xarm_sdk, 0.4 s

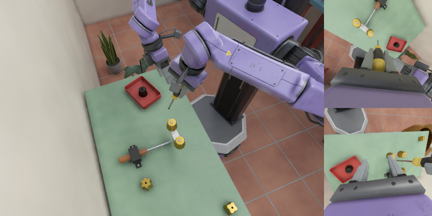R 432 -23 234, -11 39 -92, 15 92 37, 56. L 464 88 297, 13 -20 -97, 21 -95 22, 28. Base. Camera 713 376 823, -27 -43 -86, -81 58 -3
right.set_servo_cartesian([432.0, -23.1, 234.0, 158.0, -9.1, 174.4])
right.set_gripper_position(504)
left.set_servo_cartesian([464.5, 88.1, 297.3, 167.0, -4.4, 13.4])
left.set_gripper_position(256)
base.move(0.0, 0.0, 0.0)

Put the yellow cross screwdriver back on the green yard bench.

right.set_servo_cartesian([448.8, -6.6, 254.8, 159.0, -26.6, 166.7])
left.set_servo_cartesian([449.0, 84.1, 296.3, 159.3, -3.1, 30.3])
left.set_gripper_position(0)
